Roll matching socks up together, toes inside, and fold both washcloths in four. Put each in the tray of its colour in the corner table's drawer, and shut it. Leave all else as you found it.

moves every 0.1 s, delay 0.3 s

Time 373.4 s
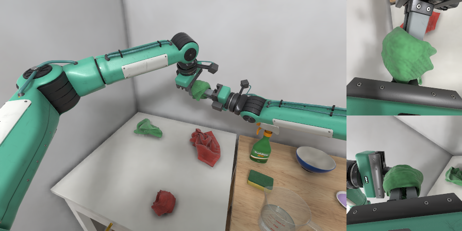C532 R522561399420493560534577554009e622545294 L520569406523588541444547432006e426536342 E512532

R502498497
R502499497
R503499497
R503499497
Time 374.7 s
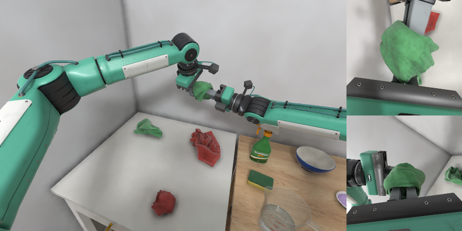C532 R525561398420493560534577554009e624545292 L521569406523588541444547432006e426536342 E512532

R500500498514501490500
R500500498513501491500
R501500498512501492500
R502499497510501493500
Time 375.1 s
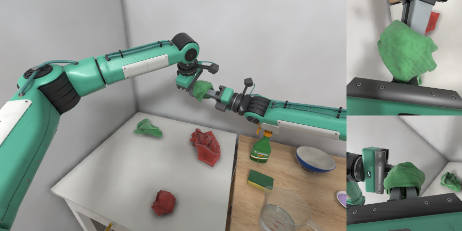C532 R525561398420493560541566563009e624545292 L521569406523588541444547432006e426536342 E512532

R502500496508501494500
R502500496507501495500
R502501496505500496500
R503501496
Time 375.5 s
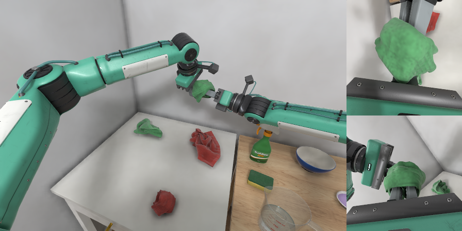C532 R525561398420492560549549572009e625548291 L521569406523588541444547432006e426536342 E512532

R503500496
R503501496
R503501496
hold
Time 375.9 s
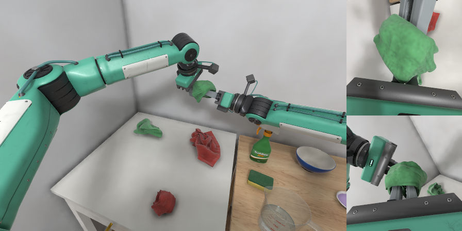C532 R526561397420493560552541575009e626549291 L521569406523588541444547432006e426536342 E512532

hold
hold
R498500499498500501500
R497500500495500503500e495496504
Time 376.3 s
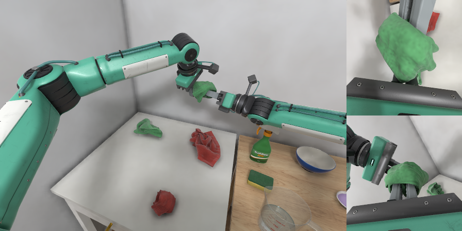C532 R527561396420493560552541575009e627549290 L521569406523588541444547432006e426536342 E512532

R496500500493500505500
R496499500492499506500
R497500500494499504500
hold
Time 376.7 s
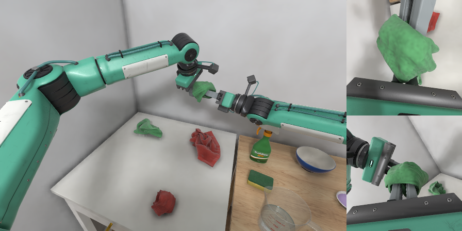C532 R527561397420493560551546573009e627548290 L520569406523588541444547432006e426536342 E512532

hold
hold
R499498499497500503505 L501499498500500500540
R499497500494499505500 L501500498500500500540
R499498499493499506500 L501500498500500500540
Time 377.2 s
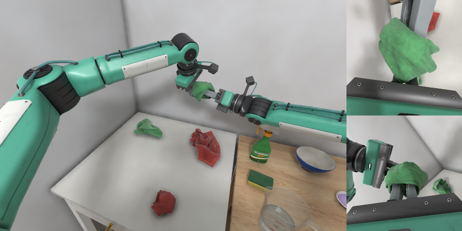C532 R526561397420493560548553570009e626547291 L520569406523588541444547432006e426536342 E512532

R499498499493500506500 L500499498500500500540
R499499499492500505500 L499499499500500500539
R499498499493499505500 L499499499
R497498500493499505500
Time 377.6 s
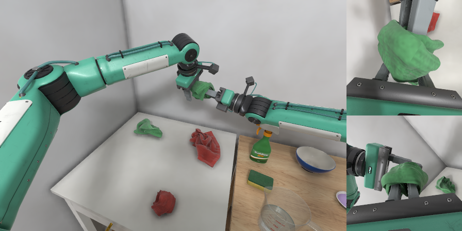C532 R526561397420492560544560567014e625546291 L521569406523588541444547431061e426536342 E512532

R496500501493499505500
R496499501494499505500
R495499501496500504500
R494499502498500502500
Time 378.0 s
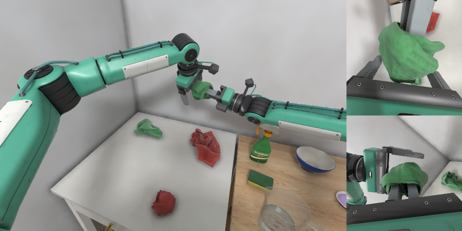C532 R525561398420492560538571560014e625545292 L521569406523588541444547431100e426537342 E512532

R494498502499500500500e491495506
R495498502
R496498501
hold
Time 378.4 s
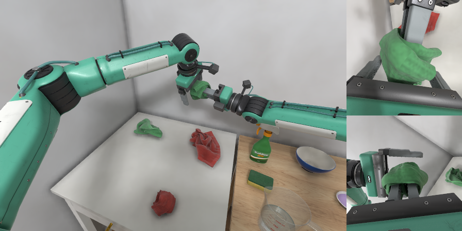C532 R523561399420492560534576555014e623545293 L521569406523588541444547431100e426536342 E512532

R499499499
hold
hold
hold
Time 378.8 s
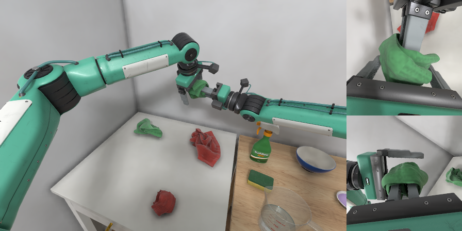C532 R522560400420492560534576555014e621544294 L521569406523588541444547431100e426536342 E512532

R500499499506500496496 L500499499501500500460
R500499499511501492500
R500499498513502491500 L500498499500500500500
R499499498513501491500 L500498499
R499500499513501491500
R499498499512501492500 L500499499
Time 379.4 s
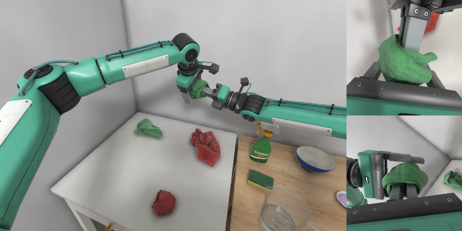C532 R522560400420492560539570560010e621544294 L521569406523588542444547432073e426536342 E512532

R499499498507501495500 L500499500
hold
hold
R500499499
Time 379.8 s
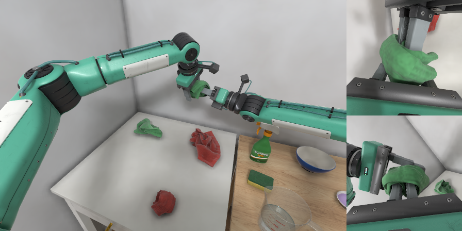C532 R522560400420492560548552571010e622548294 L521569406523588541444547432060e426536342 E512532

hold
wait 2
L500499499500500500495
hold
L499499498500500500495
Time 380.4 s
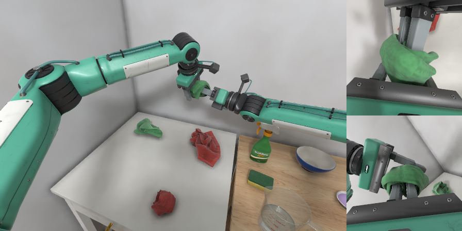C532 R522560400420492560549550572010e622548294 L521569406523588541444547432060e427536342 E512532

hold
L499498499500500500495
L500498499
L500499499500500500495
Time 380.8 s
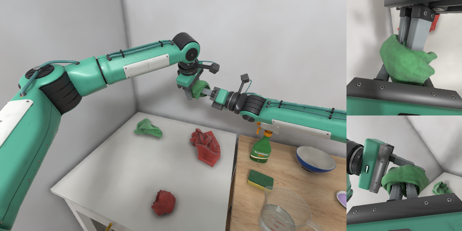C532 R522560400420492560549550572010e622548294 L521569406523588541444547432050e427536342 E512532

hold
L500499499500500500495
hold
L500499498500500500495
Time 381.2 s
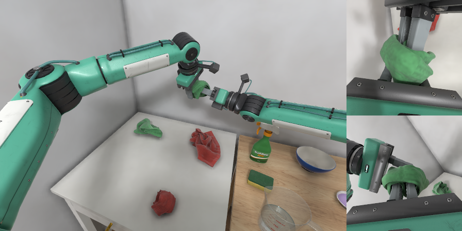C532 R522560400420492560549550572010e622548294 L521569406523588541444547431040e427536342 E512532

hold
L500499498501500500495
hold
L501498498500500500495
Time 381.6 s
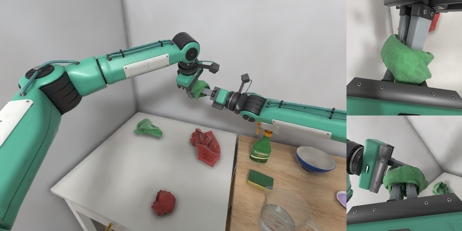C532 R522560400420492560549550571010e623548294 L521569406523588541444547431032e427536342 E512532

hold
L501499498500500500495
hold
L501499498500500500495
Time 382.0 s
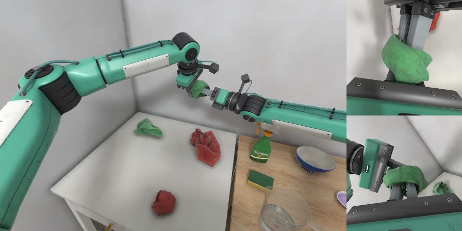C532 R522560400420492560549550572010e623548294 L521569406523588541444547432024e426536342 E512532

hold
L501499497500500500495
hold
hold
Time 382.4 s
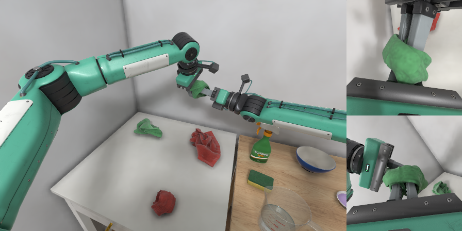C532 R522560400420492560549550572010e623548294 L521569407523588541444547431018e427536342 E512532

hold
L501499498501500500495
hold
L501499497500500500504
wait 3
